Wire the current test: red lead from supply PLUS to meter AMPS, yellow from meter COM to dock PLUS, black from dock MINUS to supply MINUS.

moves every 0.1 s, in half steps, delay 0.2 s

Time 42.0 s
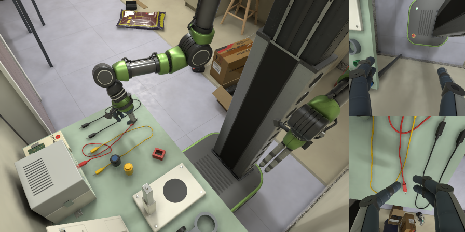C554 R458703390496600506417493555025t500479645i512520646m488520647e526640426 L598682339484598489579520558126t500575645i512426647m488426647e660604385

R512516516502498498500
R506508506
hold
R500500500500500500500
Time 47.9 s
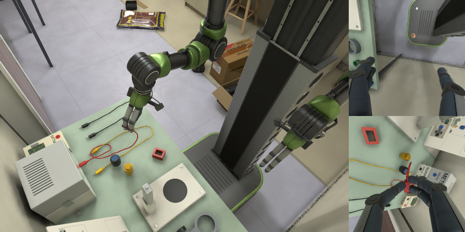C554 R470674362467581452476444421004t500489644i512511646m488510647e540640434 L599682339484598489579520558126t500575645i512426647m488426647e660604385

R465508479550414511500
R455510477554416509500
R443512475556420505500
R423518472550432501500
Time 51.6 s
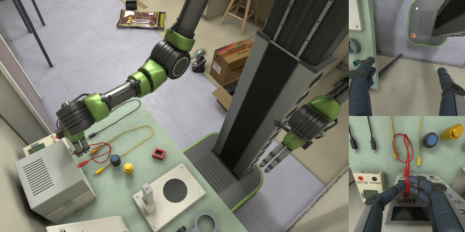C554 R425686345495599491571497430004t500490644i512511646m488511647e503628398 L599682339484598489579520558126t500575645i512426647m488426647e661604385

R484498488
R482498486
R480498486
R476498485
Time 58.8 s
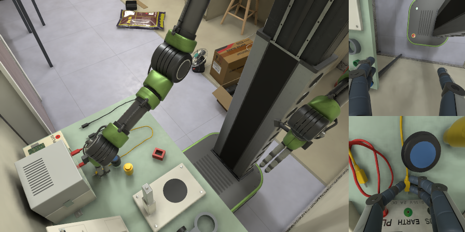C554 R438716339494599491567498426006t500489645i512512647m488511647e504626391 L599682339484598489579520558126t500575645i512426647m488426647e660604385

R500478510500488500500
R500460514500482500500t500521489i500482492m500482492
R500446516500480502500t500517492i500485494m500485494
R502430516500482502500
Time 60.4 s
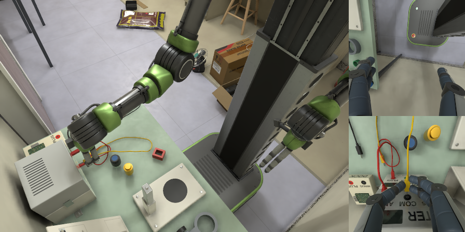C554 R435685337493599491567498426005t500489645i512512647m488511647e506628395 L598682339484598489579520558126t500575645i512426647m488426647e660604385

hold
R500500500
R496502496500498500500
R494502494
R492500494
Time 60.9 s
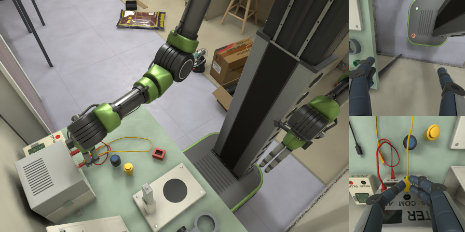C554 R435685336493599491567498426006t500489645i512512647m488511647e506628394 L598682339484598489579520558126t500575645i512426647m488426647e660604385

R490498492
R490498494
R490500494
R490500494t500518491i500484493m500484493
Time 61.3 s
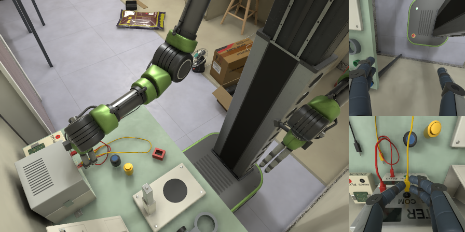C554 R434686335493599492568498426006t500489645i512512647m488511647e505627393 L598682339484598489579520558126t500575645i512426647m488426647e660604385

R488500492t500520490i500482492m500482492
R486498490t500522488i500480491m500481491
R486500490t500523488i500479491m500480491
R486500490
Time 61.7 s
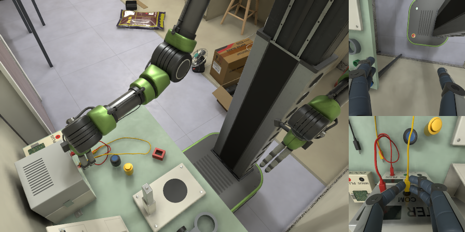C554 R432686334494599492568498426005t500490645i512513647m488511647e504626392 L599682339484598489579520558126t500575645i512426647m488426647e661604385

R484500488i500479490
R480500486
R478500485
R476500485
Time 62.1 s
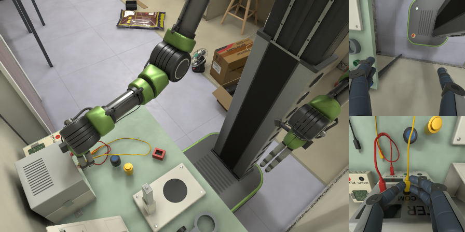C554 R432686334494600492568498426005t500490645i512513647m488511647e502624390 L599682339484598489579520558126t500575645i512426647m488426647e661604385

R478500485
R498502498500500500500
R498502500498500502500
hold
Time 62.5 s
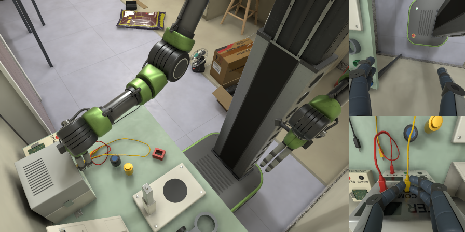C554 R431685333495600493568498426005t500490645i512513647m488511647e501623389 L599682339484598489579520558126t500575645i512426647m488426647e661604385

hold
hold
R496502496
Rt500514493i500488495m500488495
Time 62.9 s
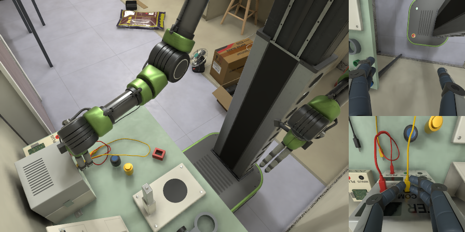C554 R431685333494600492568498426005t500490645i512513647m488511647e502624390 L599682339484598489579520558126t500575645i512426647m488426647e660604385

R498502498t500502499i500498499m500498499
R500502500t500499500i500501500m500501500
Rt500498500i500502500m500502500
R502502502t500497500i500503500m500503500
Rt500496500i500504500m500505500
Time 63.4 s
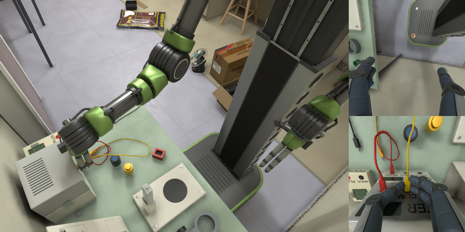C554 R431685333494599492568498426008t500488645i512514647m488513647e502624390 L599682339484598489579520558126t500575645i512426647m488426647e660604385

R504498504t500495500m500504499
Rt500497500i500501499m500502499
R504498504
R504498504
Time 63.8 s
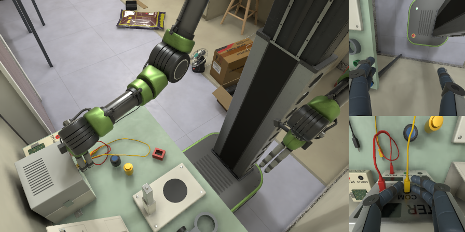C554 R431686333494599492568498426017t500484645i512518647m488517647e502625390 L598682339484598489579520558126t500575645i512426647m488426647e660604385

Rt500504500i500495500m500495500
Ri500496500
Rt500504500i500496500m500495500
Rt500504500i500495500m500495500
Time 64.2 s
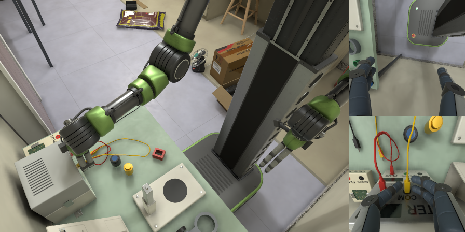C554 R431686333494599492568498426018t500482645i512517646m488517646e503625391 L598682339484598489579520558126t500575645i512426647m488426647e660604385

Rt500504500m500499500
Rt500499500i500498500
Rt500506497i500495498m500493497
Rt500515493i500489495m500486495
Rt500522488i500483491m500481491
Ri500483492
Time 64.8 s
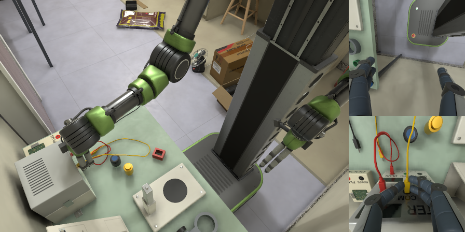C554 R432686333494599492568498426007t500488645i512511647m488512647e503625391 L598682339484598489579520558126t500575645i512426647m488426647e660604385

Rm500482492
Ri500484493
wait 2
R500498500
R496498498
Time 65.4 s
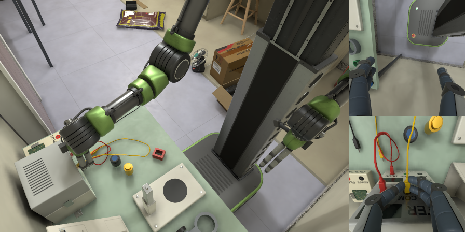C554 R431686334494599492568498426005t500489644i512511646m488511646e503625391 L598682339484598489579520558126t500575645i512426647m488426647e660604385

R494498494
R490498492
R486498490
R484498488
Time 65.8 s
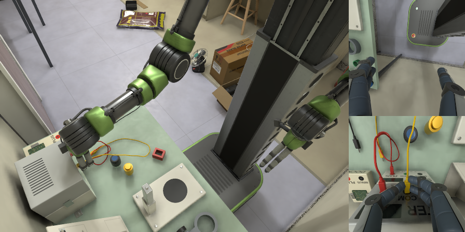C554 R431686333494600492568498426005t500489644i512511646m488511646e502625390 L599682339484598489579520558126t500575645i512426647m488426647e660604385

R480498486
R478498485
R496502498500500500500
R498500498498500502500
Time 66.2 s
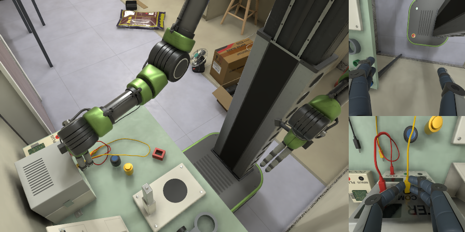C554 R431686333495600493568498426005t500490644i512511646m488512646e501623389 L599682339484598489579520558126t500575645i512426647m488426647e661604385

hold
hold
hold
hold
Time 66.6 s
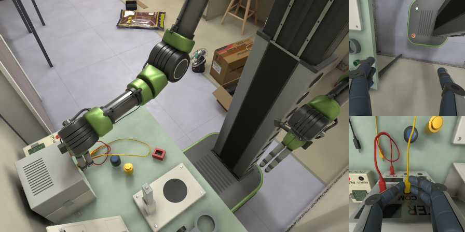C554 R431686333495600493568498426005t500490644i512511646m488512647e502624390 L598682339484598489579520558126t500575645i512426647m488426647e660604385

R500498500498500502500
R504498502
hold
R504498502
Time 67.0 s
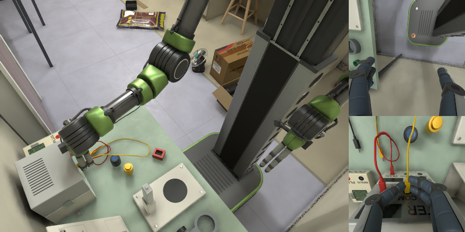C554 R431686333494600492568498426005t500490644i512511646m488512647e502624390 L599682339484598489579520558126t500575645i512426647m488426647e660604385

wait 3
Rt500513494i500490495m500488494
Rt500500499i500501499m500500498
R504498504t500491502i500508501m500507500
Rt500489502i500509501m500509500
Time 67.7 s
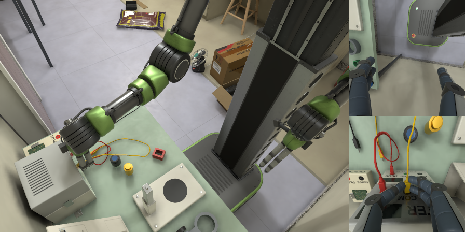C554 R431686333494599492568498426005t500489644i512511646m488512647e503625391 L598682339484598489579520558126t500575645i512426647m488426647e660604385

Rt500490502i500508501m500508501
Rt500496500i500504500m500504500
Ri500501500m500501500
Rt500501500
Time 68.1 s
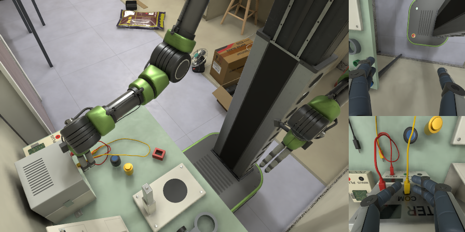C554 R432686334494599492568498427023t500479646i512519647m488520646e503625391 L599682339484598489579520558126t500575645i512426647m488426647e661604385

hold
R502498502
R504498502
R504498504
R506490506
R506478510
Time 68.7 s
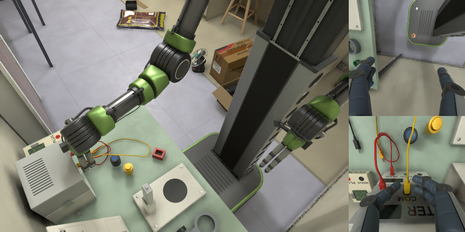C554 R432686334494599492568498426025t500479646i512520647m488521646e503625391 L598682339484598489579520558126t500575645i512426647m488426647e660604385

R509462522500502500500
R509452540500504500500
R514456566502508498500
R520470588502514496500
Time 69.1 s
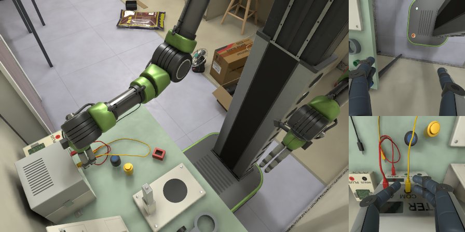C554 R433682336494599492567498426025t500479646i512520647m488521646e504627393 L598682339484598489579520558126t500575645i512426647m488426647e660604385

R529490607504520496500
R535508617504524494500
R545530617504526494500
R553544607504524494500
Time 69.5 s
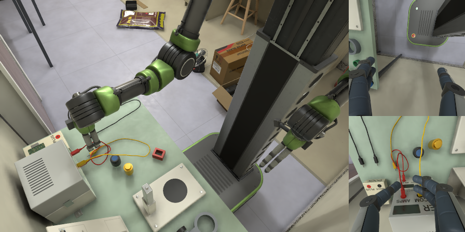C554 R436677351495600493561498421025t500479646i512520647m488521646e508631401 L598682339484598489579520558126t500575645i512426647m488426647e660604385

R554552591504518496500
R550548575504512498500
R539538555
R527526537
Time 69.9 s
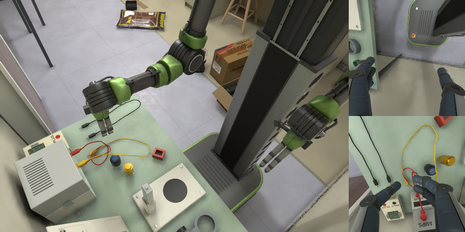C554 R445685368497600496550498413025t500479646i512520647m488521646e517637412 L598682339484598489579520558126t500575645i512426647m488426647e660604385

hold
R506506508
hold
hold
